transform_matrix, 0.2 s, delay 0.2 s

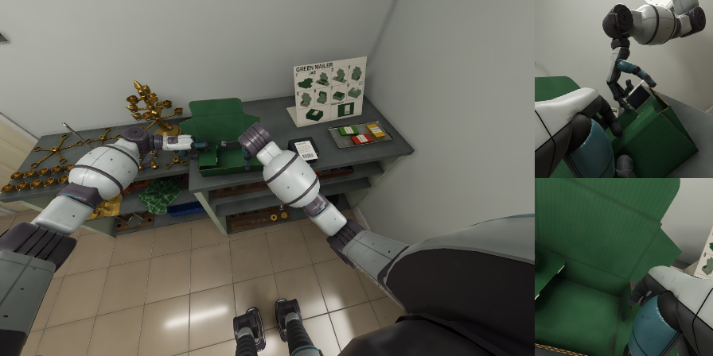R 680 -67 82, 5 12 -99, 95 -30 2, 69, tips 22 -3 153, 21 119 155, 9 54 93. L 758 136 69, 16 -54 -83, 15 84 -52, 19, tips 24 -31 133, 25 -86 136, 8 -54 93. Base. Camera 144 -17 694, 54 -13 -83, -24 -97 0
right matrix: 0.292 0.955 0.054 0.680 0.947 -0.296 0.125 -0.067 0.135 0.015 -0.991 0.082; gripper: 0.069; thumb: 0.022 -0.003 0.153; index: 0.021 0.119 0.155; middle: 0.009 0.054 0.093
left matrix: -0.976 0.151 0.158 0.758 0.042 0.840 -0.541 0.136 -0.215 -0.522 -0.826 0.069; gripper: 0.019; thumb: 0.024 -0.031 0.133; index: 0.025 -0.086 0.136; middle: 0.008 -0.054 0.093
base: 0.000 0.000 0.000

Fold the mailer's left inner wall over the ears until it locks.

right matrix: 0.292 0.956 0.037 0.680 0.947 -0.294 0.129 -0.067 0.134 -0.002 -0.991 0.077; gripper: 0.070; thumb: 0.022 -0.003 0.154; index: 0.022 0.120 0.154
left matrix: -0.976 0.150 0.158 0.759 0.042 0.840 -0.540 0.136 -0.214 -0.521 -0.826 0.067
